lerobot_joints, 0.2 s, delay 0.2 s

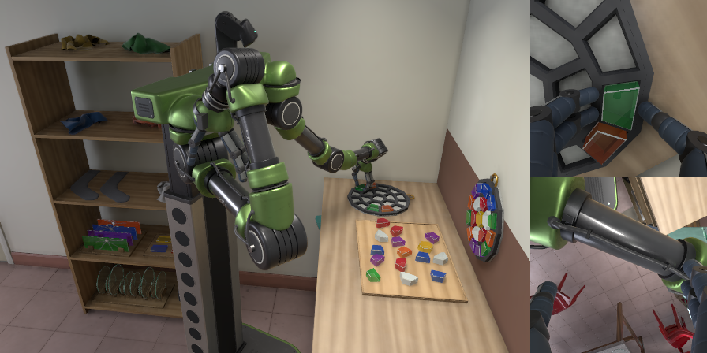R joints 29 79 129 20 115 -14, 232 -343 1447, 0 0 -100, 100 0 0, 126, tips 0 -75 146, 12 74 147, -12 74 147. L joints 70 39 48 -40 -85 -91, 221 817 835, 0 -1 -100, -92 40 0, 41, tips 0 29 145, 12 -29 147, -12 -28 147. Torso joints 644. Base. Camera 754 -1014 1855, -45 76 -46, 87 50 -2
{"right_j1.pos": 29.3, "right_j2.pos": 78.6, "right_j3.pos": 128.7, "right_j4.pos": 20.3, "right_j5.pos": 115.0, "right_j6.pos": -14.3, "right_grip.pos": 100, "right_thumb_x.pos": 0.0, "right_thumb_y.pos": -74.8, "right_thumb_z.pos": 145.6, "right_index_x.pos": 11.5, "right_index_y.pos": 73.6, "right_index_z.pos": 146.7, "right_middle_x.pos": -11.5, "right_middle_y.pos": 73.6, "right_middle_z.pos": 146.7, "left_j1.pos": 70.3, "left_j2.pos": 38.8, "left_j3.pos": 47.8, "left_j4.pos": -39.9, "left_j5.pos": -85.3, "left_j6.pos": -90.8, "left_grip.pos": 32, "left_thumb_x.pos": 0.0, "left_thumb_y.pos": 29.2, "left_thumb_z.pos": 145.3, "left_index_x.pos": 11.5, "left_index_y.pos": -28.7, "left_index_z.pos": 147.3, "left_middle_x.pos": -11.5, "left_middle_y.pos": -28.1, "left_middle_z.pos": 146.9, "t1.pos": 643.6, "forward.pos": 0.0, "left.pos": 0.0, "turn_left.pos": 0.0}

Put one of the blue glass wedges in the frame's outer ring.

{"right_j1.pos": 29.2, "right_j2.pos": 78.6, "right_j3.pos": 128.7, "right_j4.pos": 20.3, "right_j5.pos": 115.0, "right_j6.pos": -14.3, "right_grip.pos": 100, "right_thumb_x.pos": 0.0, "right_thumb_y.pos": -74.8, "right_thumb_z.pos": 145.6, "right_index_x.pos": 11.5, "right_index_y.pos": 73.6, "right_index_z.pos": 146.8, "right_middle_x.pos": -11.5, "right_middle_y.pos": 73.6, "right_middle_z.pos": 146.8, "left_j1.pos": 69.5, "left_j2.pos": 39.5, "left_j3.pos": 52.0, "left_j4.pos": -39.2, "left_j5.pos": -93.1, "left_j6.pos": -88.3, "left_grip.pos": 35, "left_thumb_x.pos": 0.0, "left_thumb_y.pos": 30.4, "left_thumb_z.pos": 145.2, "left_index_x.pos": 11.5, "left_index_y.pos": -29.7, "left_index_z.pos": 146.3, "left_middle_x.pos": -11.5, "left_middle_y.pos": -30.2, "left_middle_z.pos": 146.4, "t1.pos": 643.6, "forward.pos": 0.0, "left.pos": 0.0, "turn_left.pos": 0.0}
